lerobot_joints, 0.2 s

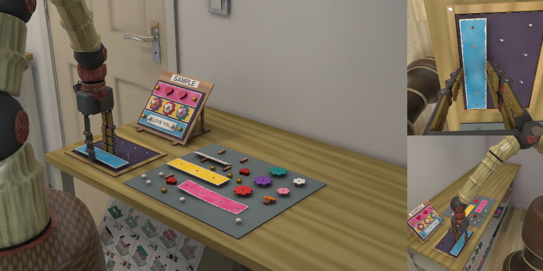R joints -66 35 27 78 0 38 129, 289 592 30, 0 1 -100, 89 45 0, 46. Torso joints 253. Base. Camera 83 -966 716, 29 87 -39, 95 -32 -3
{"j1.pos": -66.2, "j2.pos": 35.3, "j3.pos": 27.5, "j4.pos": 78.5, "j5.pos": 0.5, "j6.pos": 38.1, "j7.pos": 129.2, "grip.pos": 35, "t1.pos": 253.4, "forward.pos": 0.0, "left.pos": 0.0, "turn_left.pos": 0.0}

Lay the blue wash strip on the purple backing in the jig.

{"j1.pos": -66.2, "j2.pos": 35.8, "j3.pos": 27.6, "j4.pos": 78.3, "j5.pos": 0.4, "j6.pos": 37.7, "j7.pos": 129.2, "grip.pos": 34, "t1.pos": 253.4, "forward.pos": -0.1, "left.pos": -0.1, "turn_left.pos": 0.0}
